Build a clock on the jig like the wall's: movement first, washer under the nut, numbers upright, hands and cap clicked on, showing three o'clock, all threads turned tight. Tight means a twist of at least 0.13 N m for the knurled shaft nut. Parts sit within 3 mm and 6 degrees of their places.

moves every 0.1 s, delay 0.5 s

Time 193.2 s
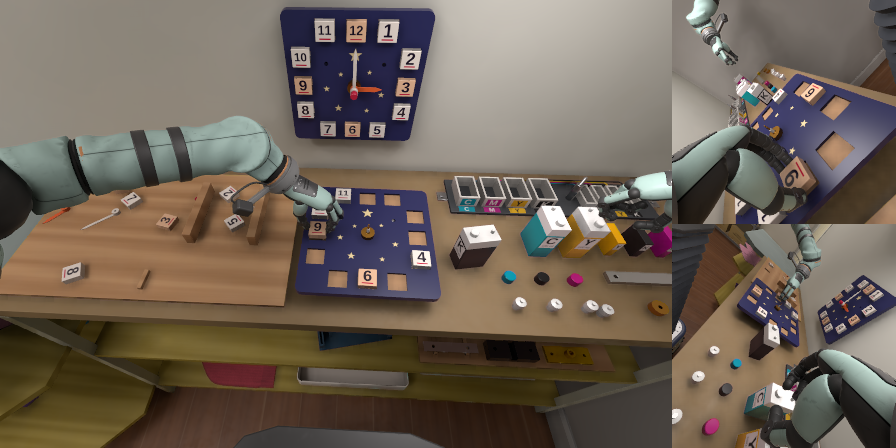C552 R608600322500600500411500545013t514522591i515557591m505537562e631536243 L491622338501600502400501505027t512480605i518441605m504441605e409560300 E503544

hold
hold
Lt501490498i499505499m500504499
Lt500497500i500502500m500501500
Lt500501500i500499500m500499500
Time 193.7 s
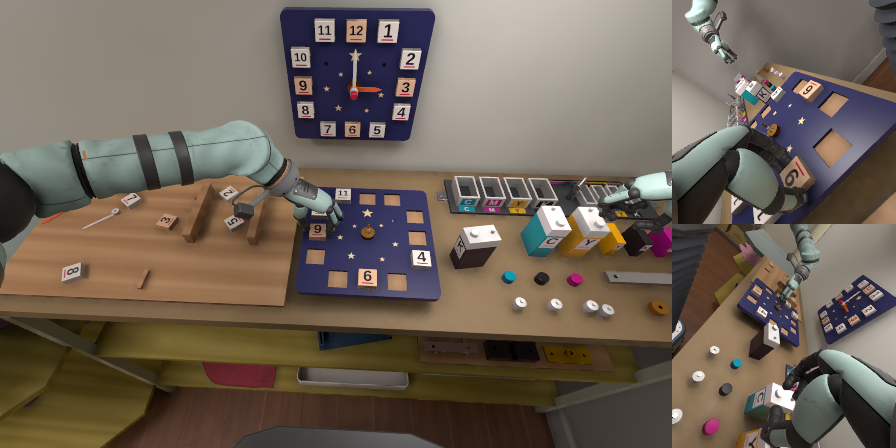C552 R608600322500600500411500545013t514522591i515557591m505537562e631536244 L491623338501600502400501504027t513480605i518441605m504441605e410561300 E503544

Lt500501500i500499500m500499500
Lt500502500i500498500m500498500
Lt500502500i500497500m500497500
Lt500505500i500495500m500495500
Lt500504499i500497500m500497500
Lt500502499
hold
L499497499
L497488499500499500500
L493478500500497500500
L480474504500493500500
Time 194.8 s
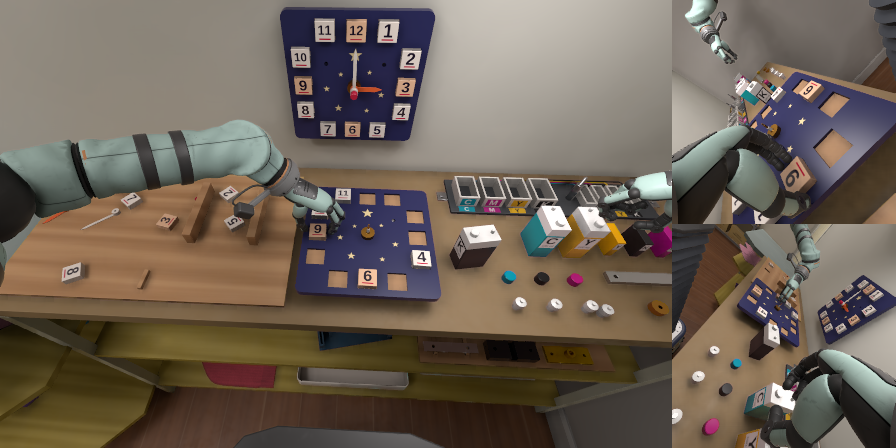C552 R608600322500600500411500545013t514522591i515557591m505537562e631536243 L491623338501600502400501505039t513486605i518436605m504435605e410561300 E503544

L466476508500490500500
L456484510500489500500
L451490511500488500500e474490483
L450494512500488500500e476492482
L450497513499488500500e479496483
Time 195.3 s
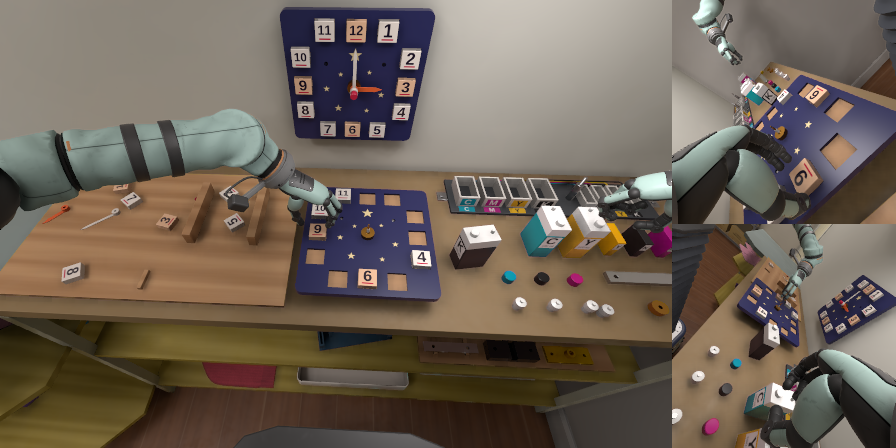C552 R608600322500600500411500545013t514522591i515557591m505537562e631536243 L489617338501600502400501501038t513486604i518436605m504435605e408558299 E503544

L450498513499488500500e482497484
L451499512500489500500
L450498512500488501500
L450499512500488501500
L451499512500488500500
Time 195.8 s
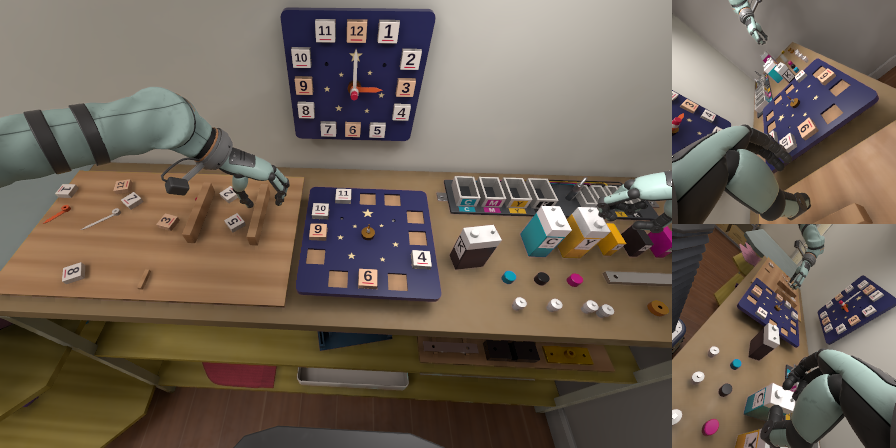C552 R608600322500600500411500545013t514522591i515557591m505537562e631536244 L464611345501600502402501479038t513486604i518436605m504435605e393552290 E503544

L451499512500488500500
L451499512500488500500e494499492
L450499512500488501500e496499494
L450499512500488501500e498502498
L451501512500488500500e500505501
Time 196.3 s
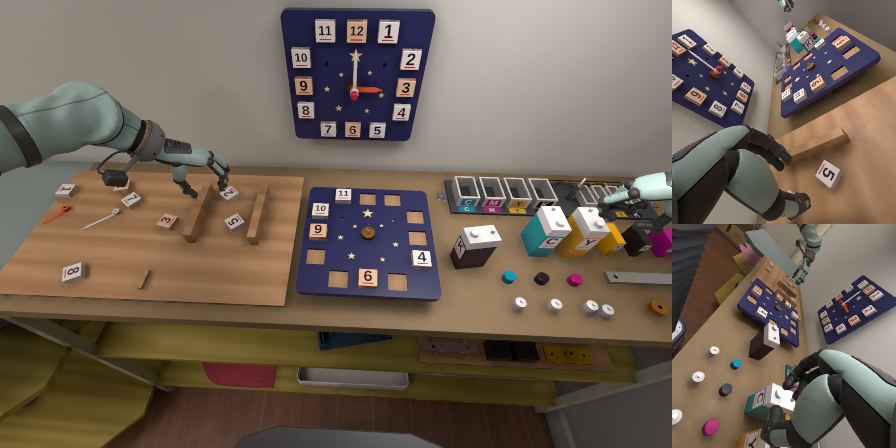C552 R608600322500600500411500545013t514522591i515557591m505537562e631536244 L437611353500600501409501457038t513486604i518436605m504435605e384550281 E503544

L452505512500488500500e503507504
L454508511500489501500e505511506
L461514509500490501500e507517507
L470520507500491501500e508521508
L483522504500493501500
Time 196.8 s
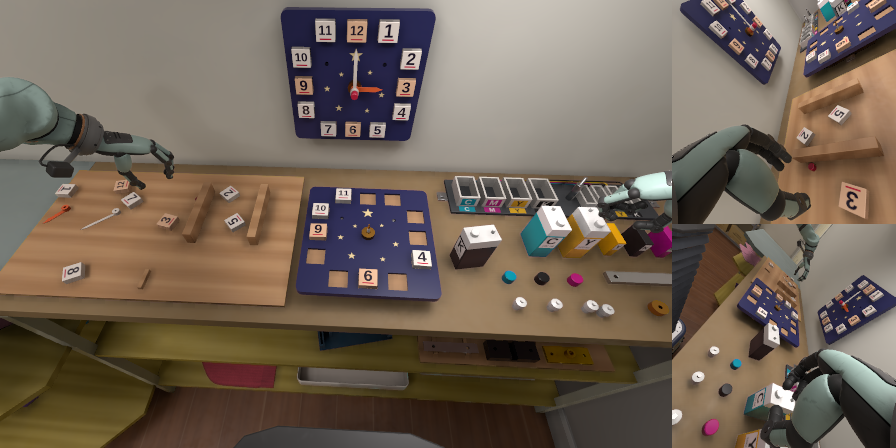C552 R608600322500600500411500545013t514522591i515557591m505537562e631536244 L409611360500600501422501438038t513486604i518436605m504435605e380550276 E503544

L494521501501496500500
L500512500
L501503499500499501500
hold
hold
